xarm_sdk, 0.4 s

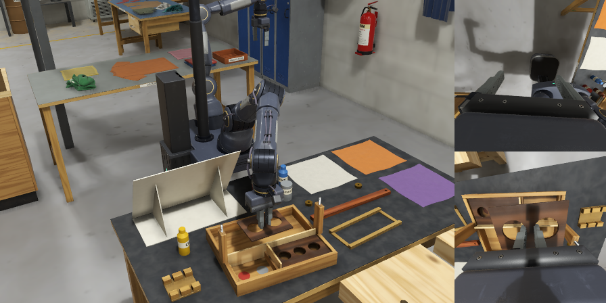R -108 -741 205, 0 0 -100, -100 -1 0, 15. L 407 271 483, 0 0 -100, 0 -100 0, 110. Base. Camera -620 -1711 1060, 33 81 -48, 92 -40 -4
right.set_servo_cartesian([-108.2, -741.0, 205.0, 180.0, 0.0, -89.3])
right.set_gripper_position(112)
left.set_servo_cartesian([407.2, 271.5, 482.7, -180.0, 0.1, 0.0])
left.set_gripper_position(850)
base.move(0.0, 0.0, 0.0)

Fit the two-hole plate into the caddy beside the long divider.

right.set_servo_cartesian([-146.9, -740.5, 145.5, 179.6, -0.1, -92.4])
right.set_gripper_position(67)
left.set_servo_cartesian([406.8, 271.6, 482.8, -180.0, 0.1, 0.0])
base.move(0.1, 0.0, 0.0)
